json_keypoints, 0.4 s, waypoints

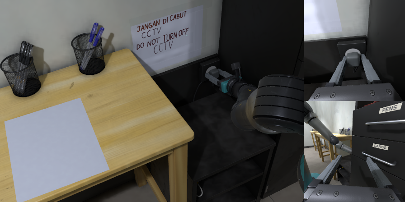R 403 -120 306, -2 100 -7, 100 1 -4, 80. L 589 409 91, 69 67 -28, 70 -72 1, 44. Camera -511 228 994, 67 28 -69, 33 -94 -6
{"right": {"points": [404.6, -239.6, 314.5, 352.8, -120.5, 308.0, 452.7, -119.3, 304.1]}, "left": {"points": [506.4, 328.9, 124.8, 611.3, 386.0, 91.1, 567.2, 431.6, 90.5]}}

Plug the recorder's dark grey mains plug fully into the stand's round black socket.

{"right": {"points": [404.6, -239.2, 314.5, 352.8, -120.2, 308.0, 452.7, -118.9, 304.0]}, "left": {"points": [505.1, 331.1, 127.2, 610.0, 388.3, 93.1, 565.1, 434.2, 92.6]}}
